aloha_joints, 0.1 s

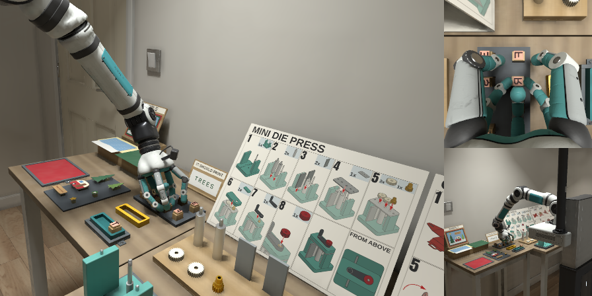R joints 0 72 68 -44 50 -93, 699 -128 31, 0 -53 -85, -59 68 -43, 42, tips 0 -49 146, 47 -15 147, 11 14 149, 12 -17 93, -17 -7 149. Torso joints 788. Base. Camera 249 -661 425, 74 60 -30, 65 -75 11
[-0.009, 1.252, 1.190, -0.771, 0.872, -1.628, 0.27, 0.000, -0.049, 0.146, 0.047, -0.015, 0.147, 0.011, 0.014, 0.149, 0.012, -0.017, 0.093, -0.017, -0.007, 0.149, 0.788, 0.000, 0.000, 0.000]

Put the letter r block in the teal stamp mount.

[-0.008, 1.240, 1.199, -0.770, 0.874, -1.630, 0.17, 0.000, -0.049, 0.146, 0.047, -0.015, 0.147, -0.004, 0.002, 0.139, 0.012, -0.017, 0.093, -0.001, 0.005, 0.139, 0.788, 0.000, 0.000, 0.000]
